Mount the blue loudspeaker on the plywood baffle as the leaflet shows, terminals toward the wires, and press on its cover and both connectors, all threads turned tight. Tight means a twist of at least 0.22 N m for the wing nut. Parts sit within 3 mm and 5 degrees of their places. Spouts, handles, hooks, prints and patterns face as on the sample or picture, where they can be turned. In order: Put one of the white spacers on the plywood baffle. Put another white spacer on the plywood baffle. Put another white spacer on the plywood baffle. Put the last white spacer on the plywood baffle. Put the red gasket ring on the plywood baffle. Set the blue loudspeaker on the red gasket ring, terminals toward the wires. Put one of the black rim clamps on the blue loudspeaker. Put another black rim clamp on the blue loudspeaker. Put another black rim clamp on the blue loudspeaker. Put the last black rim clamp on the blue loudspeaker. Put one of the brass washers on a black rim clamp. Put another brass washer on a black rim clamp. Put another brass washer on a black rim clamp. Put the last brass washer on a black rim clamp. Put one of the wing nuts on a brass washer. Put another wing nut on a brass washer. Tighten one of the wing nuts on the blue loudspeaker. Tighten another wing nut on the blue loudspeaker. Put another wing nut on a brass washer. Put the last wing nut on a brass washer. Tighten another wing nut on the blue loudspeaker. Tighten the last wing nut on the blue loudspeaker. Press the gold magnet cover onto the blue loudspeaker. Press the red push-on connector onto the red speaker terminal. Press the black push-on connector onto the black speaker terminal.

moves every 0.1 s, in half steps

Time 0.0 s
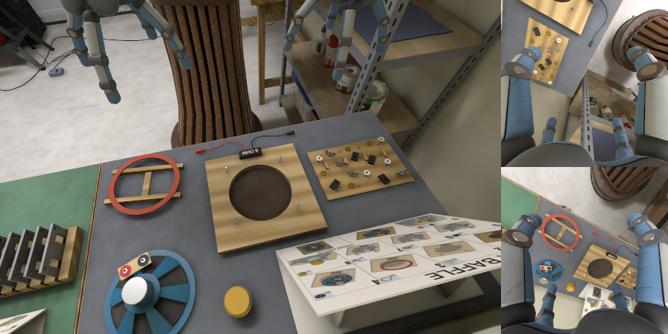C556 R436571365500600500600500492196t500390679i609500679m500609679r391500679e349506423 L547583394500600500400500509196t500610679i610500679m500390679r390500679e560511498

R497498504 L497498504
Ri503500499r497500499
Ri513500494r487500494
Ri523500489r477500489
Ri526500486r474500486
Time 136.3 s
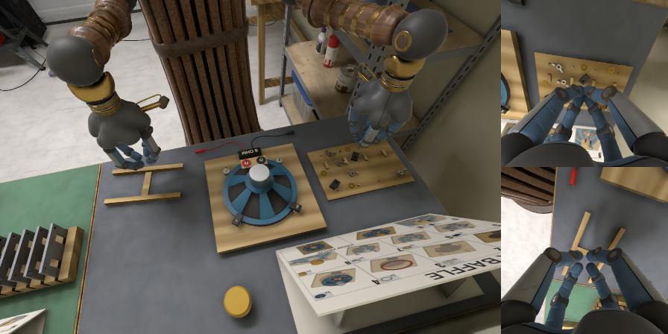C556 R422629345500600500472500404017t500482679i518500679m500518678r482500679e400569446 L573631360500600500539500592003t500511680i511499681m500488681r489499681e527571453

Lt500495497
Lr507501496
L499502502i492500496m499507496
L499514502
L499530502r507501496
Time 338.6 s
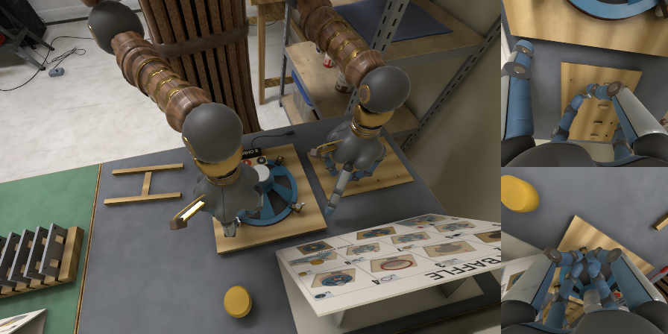C556 R486632305500600501498499600017t500482679i518500679m500518679r482500679e422566388 L557644340500600500409500541016t500518680i622500675m500482680r374500673e530568441

hold
hold
hold
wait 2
L498482501
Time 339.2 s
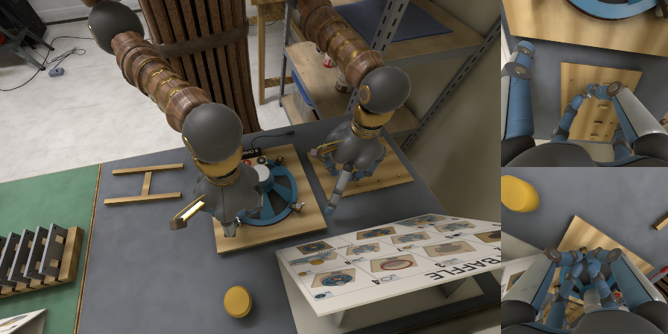C556 R486632305500600501498499600017t500482679i518500679m500518679r482500679e422566388 L557644340500600500409500541016t500518680i620500676m500482680r374500673e530568441

L499468504500498500500
L498466514500494500500
L497472530500486500500
L498484554500476500500
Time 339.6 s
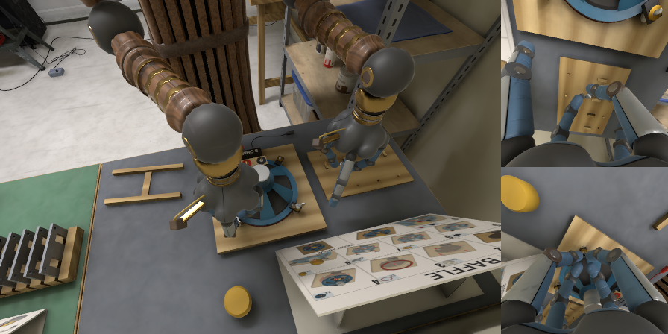C556 R486632305500600501498499600017t500482679i518500679m500518679r482500679e422566388 L556637344500600500406500534016t500518680i620500676m500482680r374500673e528569444

L498496575500468500500
L498500583500462500500
L497500587500460500500
L497502587502462501500
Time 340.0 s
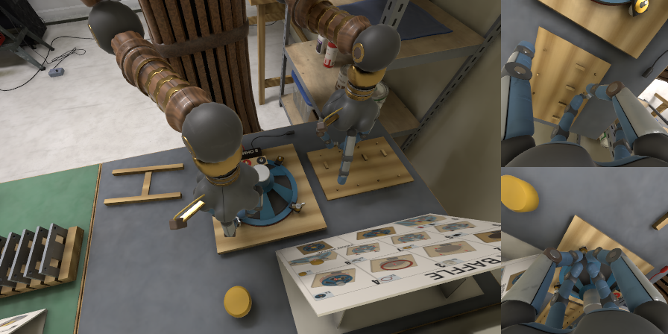C556 R486632305500600501498499600017t500482679i518500679m500518679r482500679e422566388 L556637363500600499400500505016t500518680i620500676m500482680r374500673e522572460

L497502585502462501500
L497502585502462499500
L497502587501462498500
L497500585498462499500
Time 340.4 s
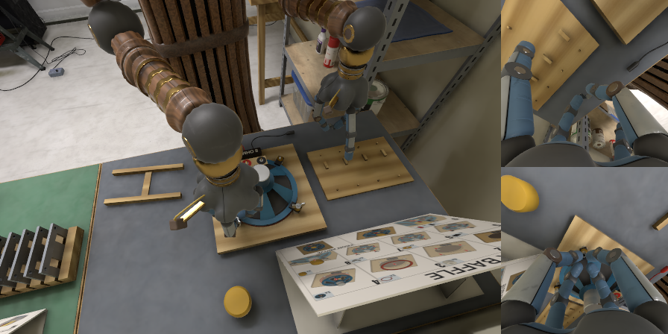C556 R486632305500600501498499600017t500482679i518500679m500518679r482500679e422566387 L556638382500600499403500475016t500518680i620500676m500482680r374500673e514572476

L497502580492464498500
L495508563478474489500
L495510544463486483500
L494510527456492478500
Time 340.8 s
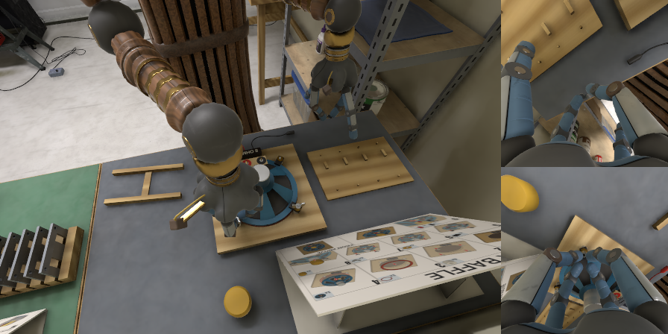C556 R486632305500600501498499600017t500482679i518500679m500518679r482500679e422566387 L555639394510597479409500458016t500518680i620500676m500482680r374500673e500567496

L494510519453496477500
L495510515453498477500
L497510511454500478500
L495510509457500477500
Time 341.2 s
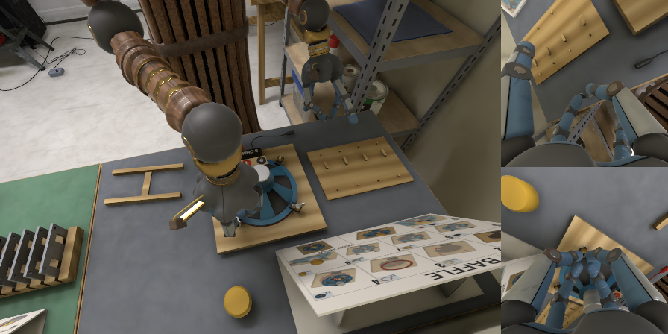C556 R485632305500600501498499600017t500482679i518500679m500518679r482500679e422566387 L555641395525582449410500456016t500518680i620500676m500482680r374500673e488557517

L495510509457500477500
L495512509456502478500
L496514507456502478500
L498514508457500477500
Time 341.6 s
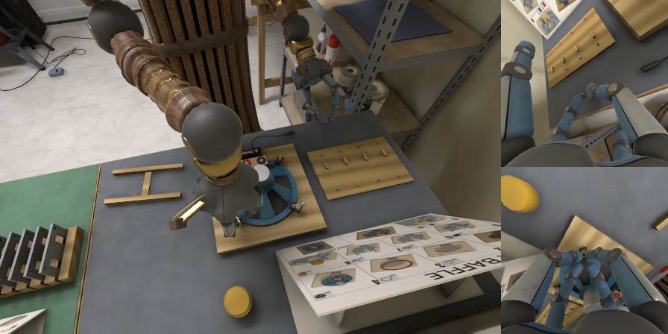C556 R486632305500600501498499600017t500482679i518500679m500518679r482500679e422566387 L555643396537557426410501456016t500518680i620500676m500482680r374500673e487551527

L496514507457500477500
L496514507456500478500
L496514505456500478500
L496514505459500477500
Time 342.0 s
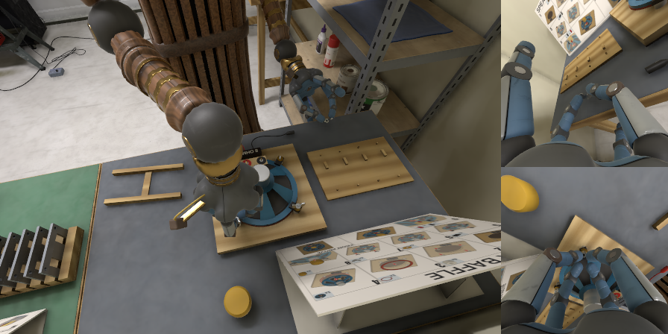C556 R486632305500600501498499600017t500482679i518500679m500518679r482500679e422566387 L555645397544523413411501455016t500518680i620500676m500482680r374500673e494553527

L498514506462500480500
L497514503469500484500
L498512501480500490500
L498510499491500495500
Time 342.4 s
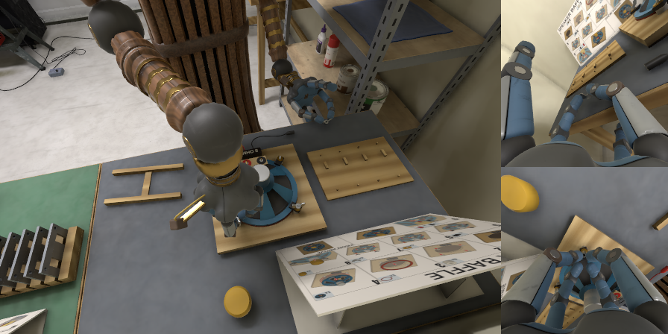C556 R486632305500600501498499600017t500482679i518500679m500518679r482500679e422566387 L555647398545501411411501455016t500518680i620500676m500482680r374500673e501560516

L499508502
L499504502498500499500
hold
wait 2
L499500502
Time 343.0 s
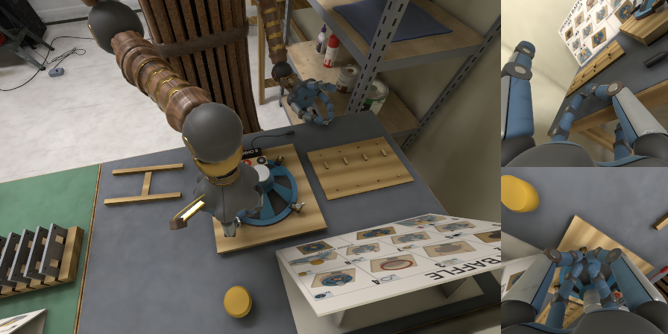C556 R486632305500600501498499600017t500482679i518500679m500518679r482500679e422566387 L555648398545500411411501455016t500518680i620500676m500482680r374500673e502561514

hold
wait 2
L500504500
L500506500
L498508501
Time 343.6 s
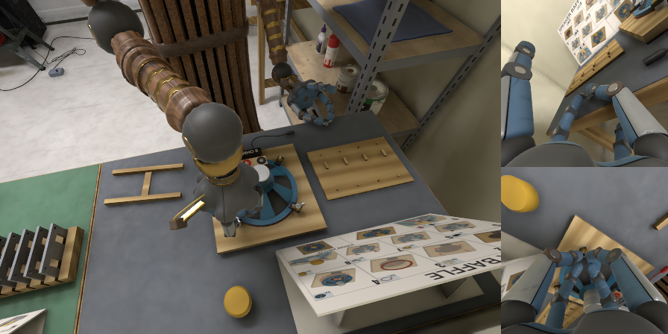C556 R486632305500600501498499600017t500482679i518500679m500518679r482500679e422566387 L555649398545500411411501455016t500518680i620500676m500482680r374500673e502562513

L498506501
hold
L500500500i499500500r496500497
Lt500498497i506500496m500505495r495500496
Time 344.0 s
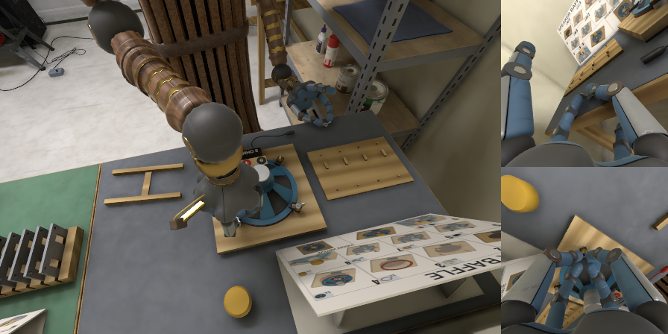C556 R486632305500600501498499600017t500482679i518500679m500518679r482500679e422566387 L555650398545500411411501455016t500518680i619500676m500482680r374500673e503562512

Lt500508499i515500491m500494498r486500490
Lt500514499i517500490m500486499r486500490
Lt500514500i516500489m500485501r481500485
Li512500490r489500491
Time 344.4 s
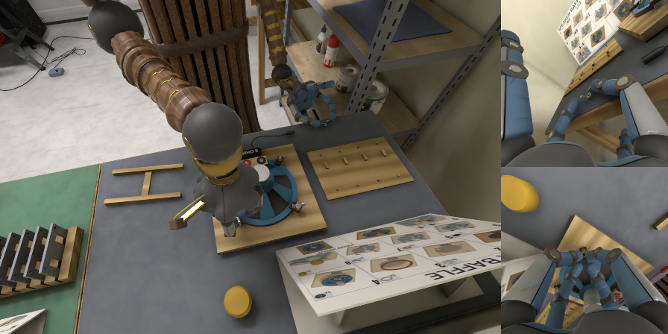C556 R486632305500600501498499600017t500482679i518500679m500518679r482500679e422566387 L555650398545500411411501455042t500532678i638500664m500470678r358500661e503562512

Li506500495
Li507500493r498500498
Li508500493
Lt500499500i505500496r499500499
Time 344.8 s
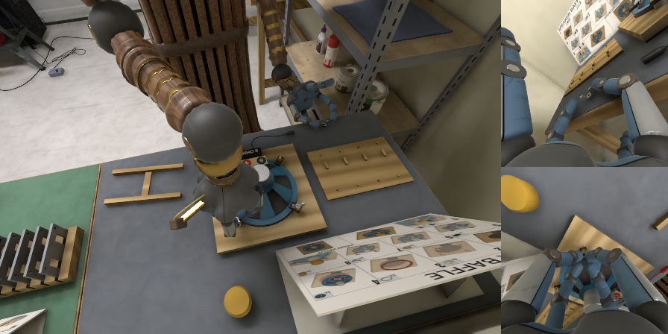C556 R486632305500600501498499600017t500482679i518500679m500518679r482500679e422566387 L555650398545500411411501455047t500533678i643500660m500467679r356500660e503562512

L499496502i505500496r497500497
L499482502i501500498
L499470502502500501500r497500497e482486526
L498466499513500504500i502500498r497500497
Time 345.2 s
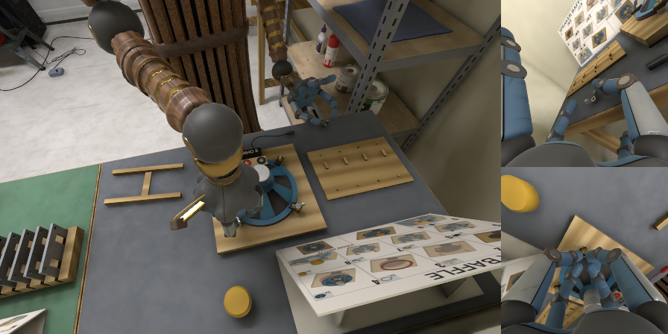C556 R486632305500600501498499600017t500482679i518500679m500518679r482500679e422566387 L555646397545503411411501455046t500532678i642500661m500467679r356500660e501561515

L499466498524500509500i503500497
L501470498531500514500i503500497
L501476496537500517500i505500496
L500480494540502519500i505500496
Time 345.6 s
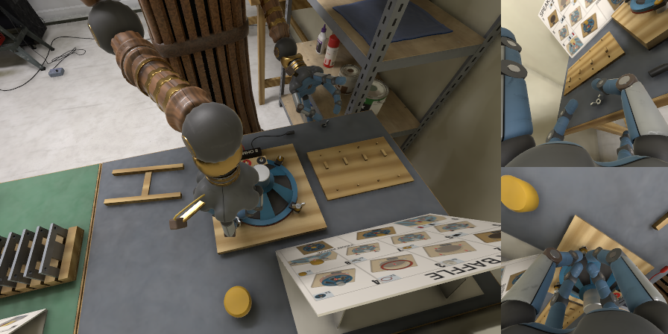C556 R486632305500600501498499600017t500482679i518500679m500518679r482500679e422566387 L555641396543530415410503456046t500532678i643500661m500467679r357500660e493553527

L500482494542502519500
L502482494540502519500i502500498
L502484494540500519500
L500486492540500519500e478510470
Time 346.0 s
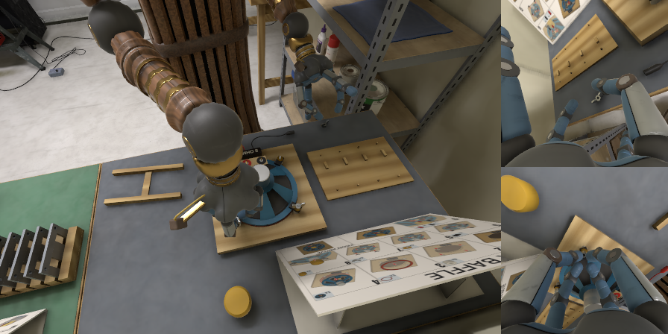C556 R486632305500600501498499600017t500482679i518500679m500518679r482500679e422566387 L555638395536561429410504458046t500532678i646500658m500467679r357500660e485550528

L500484492542502521500e496522463
L504484493542502521500e508532452
L504486493542502519500e520540439
L502486492544502520500e536546429
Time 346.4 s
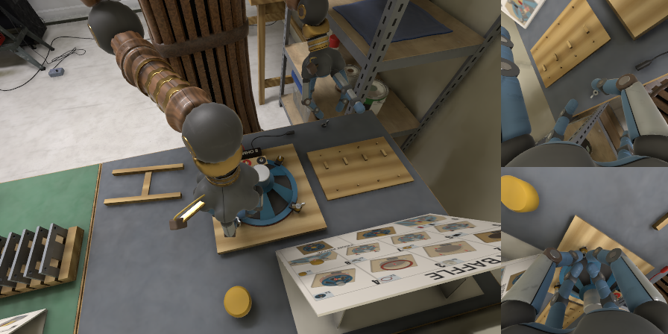C556 R486632305500600501498499600017t500482679i518500679m500518679r482500679e422566387 L555636394524585452408503460046t500532678i646500658m500467679r357500660e486556518

L503484490546502522500
L503482490546502522500
L502480492547502523500
L504480495547502525500
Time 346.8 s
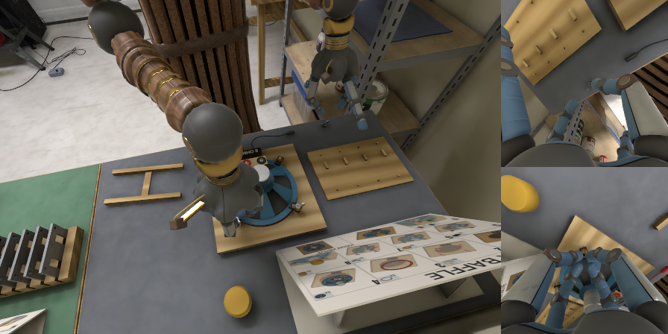C556 R486632305500600501498499600017t500482679i518500679m500518679r482500679e422566387 L556632393508598484407502462046t500532678i646500658m500467679r357500660e497566499

L502480499536500519500
L501482502522500511500
L500486506513500506500
L499492504507500504500
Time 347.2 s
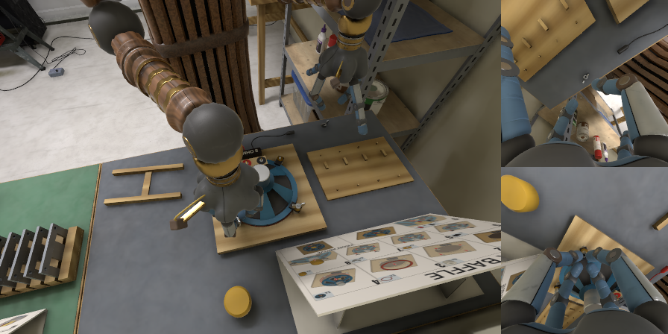C556 R486632305500600501498499600017t500482679i518500679m500518679r482500679e422566388 L556628395500600499407500463046t500532678i646500658m500467679r357500660e505570487

hold
hold
L499500502
hold
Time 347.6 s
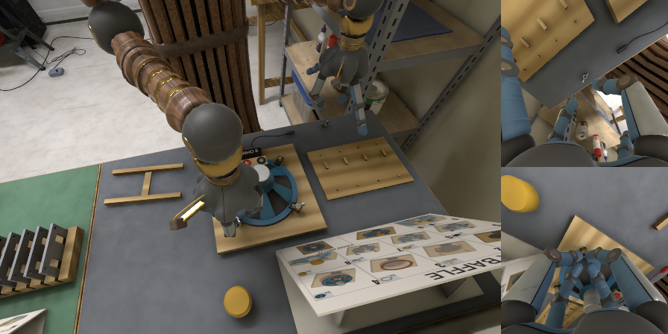C556 R486632305500600501498499600017t500482679i518500679m500518679r482500679e422566387 L556628395500600500407500463046t500532678i646500658m500467679r357500660e506570485

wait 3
Lt500503502i499500501m500497501r498500498
Lt500520506i491500507m500481505r505500504
Lt500546507i479500514m500453506r518500512
Lt500562501i470500518m500435501r528500516
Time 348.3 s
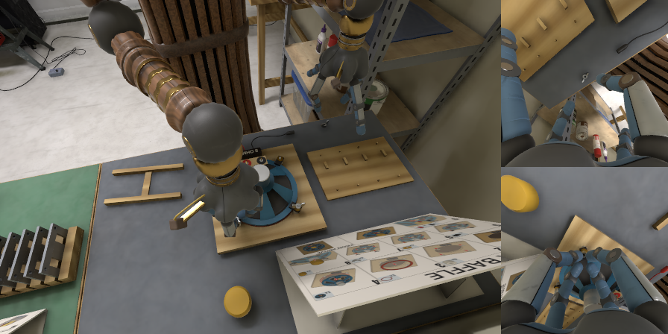C556 R486632305500600501498499600017t500482679i518500679m500518679r482500679e422566387 L556628395500600500407500463087t500554685i637500665m500448684r365500667e506570486

Lt500554495i473500514m500442495r524500512
Lt500534493m500465493r516500505
Lt500516495
hold
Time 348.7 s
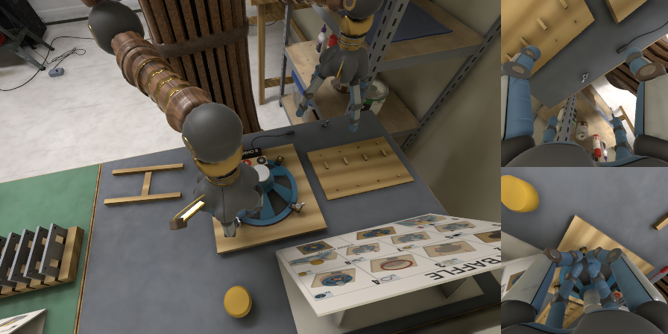C556 R486632305500600501498499600017t500482679i518500679m500518679r482500679e422566387 L556628395500600500407500463196t500610679i611500678m500392680r391500679e506570486

hold
L498498499500492500500t500496500i498500500m500500499r502500500
L498500499500482500500t500486500i493500500m500506499r507500500
L498500501500474500500i488500500m500512500r512500500
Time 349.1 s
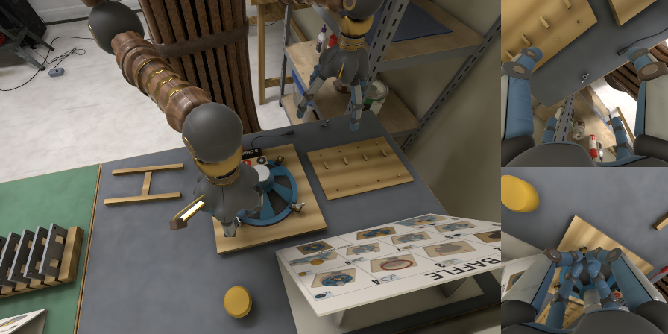C556 R486632305500600501498499600017t500482679i518500679m500518679r482500679e422566387 L556628394500600500410500456193t500605679i607500679m500393679r394500679e506570485

L498500501500466500500t500490500i488500500m500512500r512500500
L499500502500462500500t500494500i488500500m500512500r512500500
L499500502500460500500t500495500i488500500m500512500r512500500
L498500501500458500500t500495500i488500500m500512500r512500500
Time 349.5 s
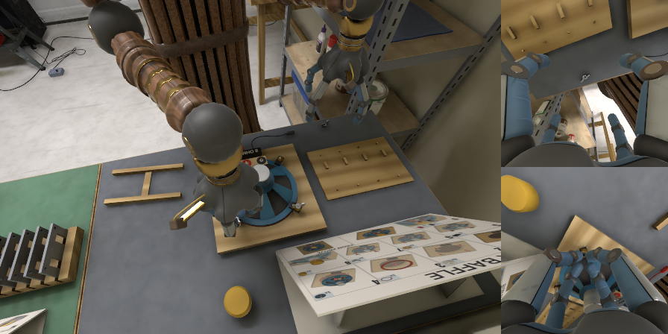C556 R486632305500600501498499600017t500482679i518500679m500518679r482500679e422566387 L556628394500600500426500433165t500593679i591500679m500409679r410500679e505570484

L498500501500456500500t500494500i488500500m500512500r512500500
L498500501500458500500t500493500i488500500m500512500r512500500
L498502501500462500500t500492500i488500500m500512500r512500500
L499502502501466498500t500491500i488500500m500512500r512500500
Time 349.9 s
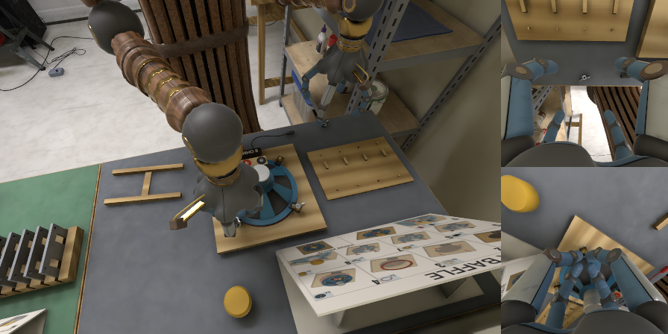C556 R486632305500600501498499600017t500482679i518500679m500518679r482500679e422566387 L555629394499600500452500412142t500585679i577500679m500423679r424500679e503570484

L498502499501468498500t500491500i488500500m500512500r512500500
L498502499498472499500t500491500i488500500m500512500r512500500
L499502502498476499500t500491500i488500500m500512500r512500500
L497502503500482500500t500490500i488500500m500512500r512500500
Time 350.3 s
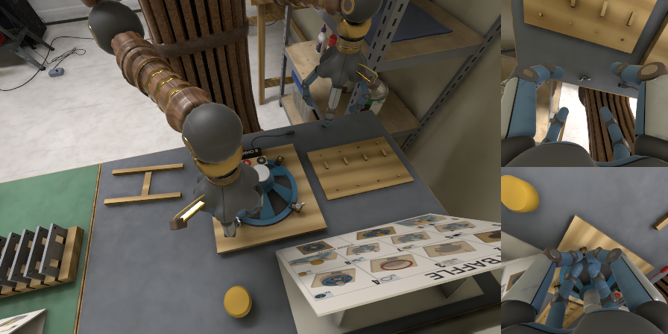C556 R486632305500600501498499600017t500482679i518500679m500518679r482500679e422566387 L555630394500600500473500404117t500574679i562500679m500438679r439500679e502570483

L498504501500486500500t500489500i488500500m500512500r512500500
L499504502500490500500t500488500i488500500m500512500r512500500
L499504502500492500500t500488500i488500500m500512500r512500500
L499504502t500488500i488500500m500512500r512500500
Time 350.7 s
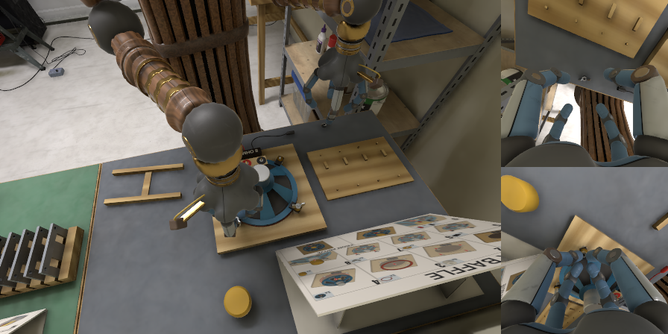C556 R486632305500600501498499600017t500482679i518500679m500518679r482500679e422566387 L555631394500600500482500402088t500559679i548500679m500452679r453500679e502570483

L499504502500496500500t500488500i488500500m500512500r512500500
L499504502t500488500i488500500m500513500r512500500
L498502501500498500500t500488500i487500500m500513500r513500500
Lt500487500i487500500m500513500r513500500
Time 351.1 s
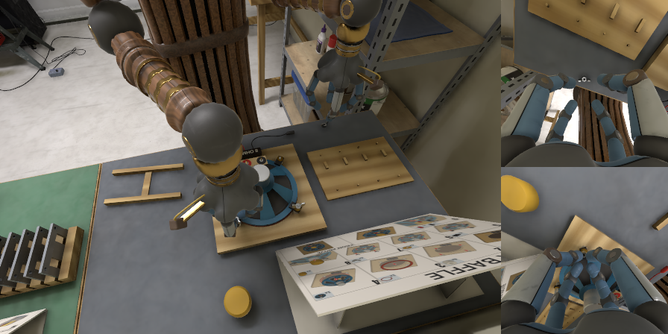C556 R486632305500600501498499600017t500482679i518500679m500518679r482500679e422566387 L555632394500600500484500401058t500544679i534500679m500467679r467500679e502570483

Lt500487500i487500500m500513500r512500500
Lt500487499i494500499m500506499r506500499
Lt500487499i495500499m500505499r505500499
Lt500496498i493500497m500507497r506500497
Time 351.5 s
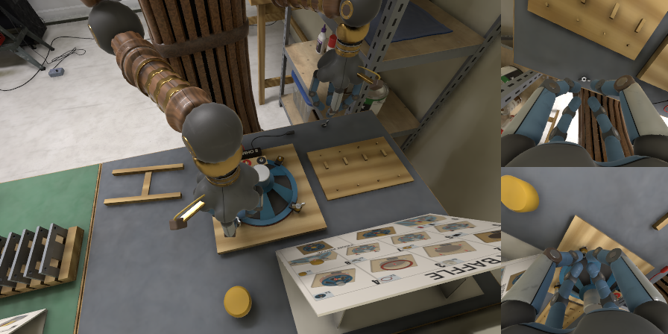C556 R486632305500600501498499600017t500482679i518500679m500518679r482500679e422566387 L555632394500600500484500401030t500527679i523500679m500477679r478500679e502570483

Lt500488493i477500488m500523488r523500488
Lt500497501i500500501m500500501r500500501
Lt500501503m500494503
Lt500503504
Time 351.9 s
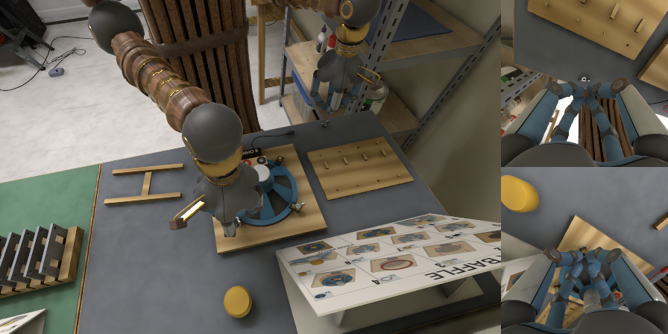C556 R486632305500600501498499600017t500482679i518500679m500518679r482500679e422566387 L555632394500600500484500401019t500522678i517500677m500483677r484500677e502570483

Lt500495497i493500496m500507496r507500496
L499502502t500498500i501500500m500498501r499500500
L501516502t500499501
L501532502
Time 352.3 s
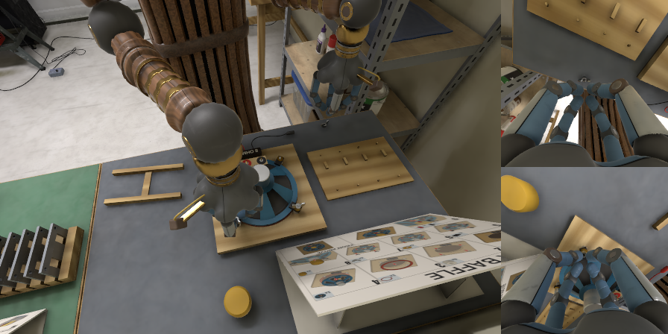C556 R486632305500600501498499600017t500482679i518500679m500518679r482500679e422566387 L555633394500600500484500401019t500520678i518500678m500482678r482500678e502570483

L499548502498498499500r497500501
L499556502
L499550502
L499538502
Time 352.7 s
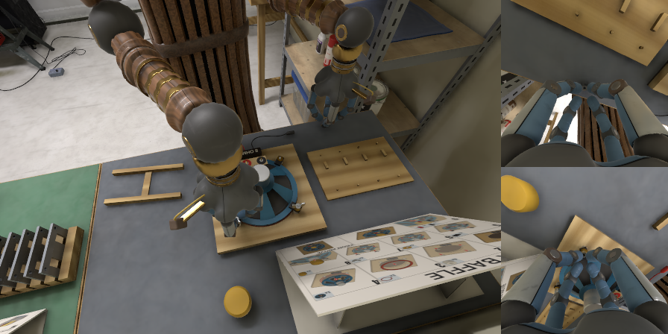C556 R486632305500600501498499600017t500482679i518500679m500518679r482500679e422566387 L555645394500600500485500401022t500521679i520500678m500479679r480500679e501570483

L499530502
L499526502
L499514502
L499502502
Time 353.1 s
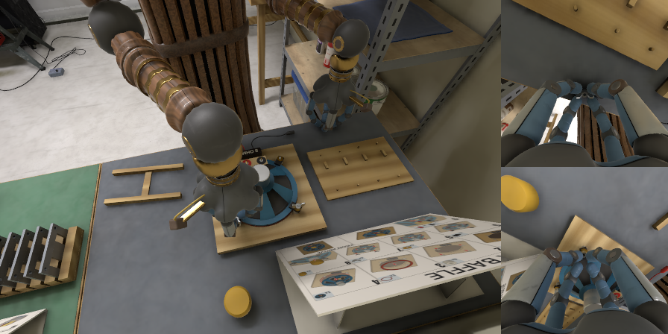C556 R486632305500600501498499600017t500482679i518500679m500518679r482500679e422566387 L556650394500600500485500401022t500520679i520500678m500479679r479500679e501570483

Lt500495500i496500500m500505500r504500500
hold
Lt500494500i495500500m500506500r505500500
Lt500495500i495500500m500506500r505500500
